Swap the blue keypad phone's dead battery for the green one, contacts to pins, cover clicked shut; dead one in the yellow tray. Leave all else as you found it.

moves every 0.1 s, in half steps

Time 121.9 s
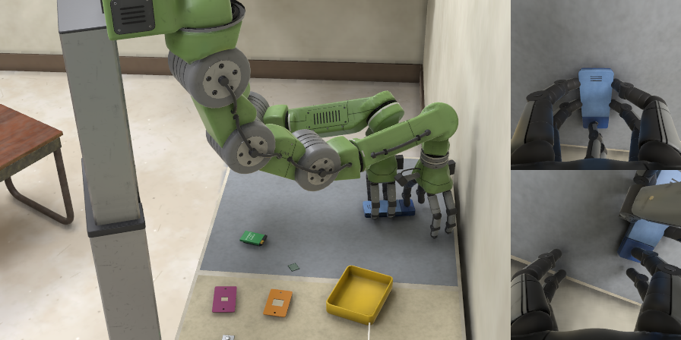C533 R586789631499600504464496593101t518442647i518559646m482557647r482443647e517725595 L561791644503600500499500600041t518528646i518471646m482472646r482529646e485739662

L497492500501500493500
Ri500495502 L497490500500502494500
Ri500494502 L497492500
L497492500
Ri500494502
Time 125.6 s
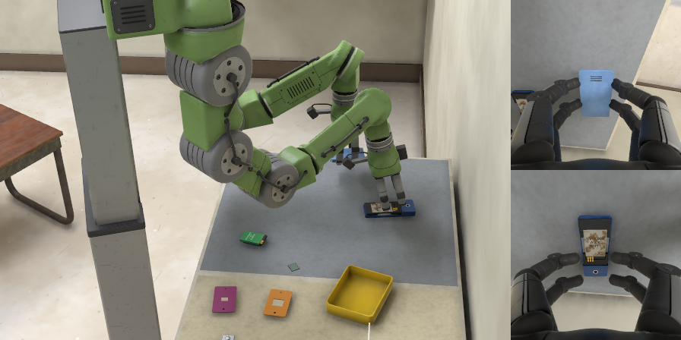C533 R567786644521598500498500600037t518473630i518526630m482526630r482473630e496734594 L544779684502600500499500600041t518528646i518471646m482471646r482529646e471743673

hold
R500500497
hold
hold
hold
R496512499502502501500
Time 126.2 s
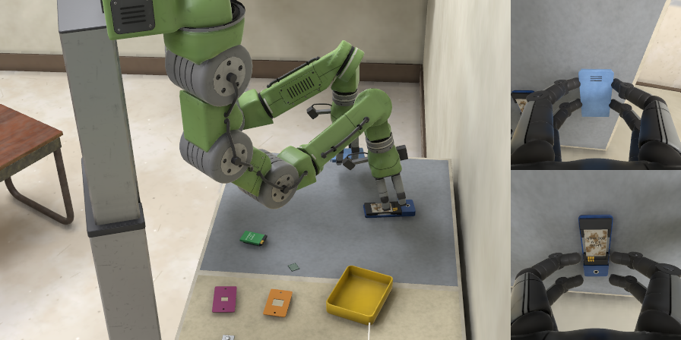C533 R567786644521598500498500600037t518473631i518526630m482526630r482473630e496734594 L544779684502600500499500600041t518528646i518471646m482471646r482529646e471743673

R496524499502504501500
R496524499
R497516500
R498514499
R497514497
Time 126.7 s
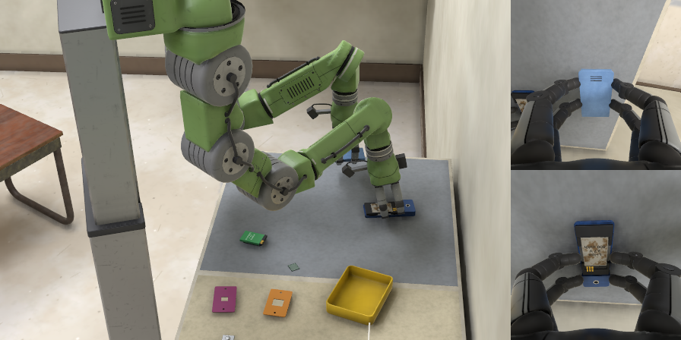C533 R567792644520598500499500600037t518473631i518526630m482526630r482473630e496735593 L544779684502600500499500600041t518528646i518471646m482471646r482529646e471743673

hold
hold
hold
Rt500505500i500495500m500495500r500505500
Rt500511500i500489500m500489500r500511500
Rt500503500i500497500m500497500r500503500
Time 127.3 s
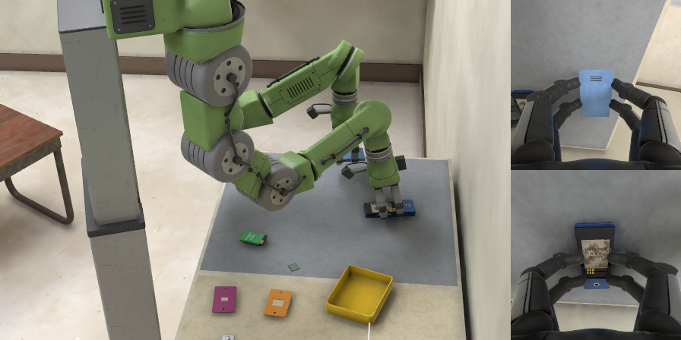C533 R567792644521598500499500600028t518478631i518523631m482520630r482480630e496735593 L544779684502600500499500600041t518528646i518471646m482471646r482529646e471743673

Rt500500499i500497499m500498499r500502499
R498502499t500501497i500496497m500499498r500501498
Rt500503498i500495498m500497498r500504498
Rt500504499m500497499
Rt500505499i500494498m500497499r500503499
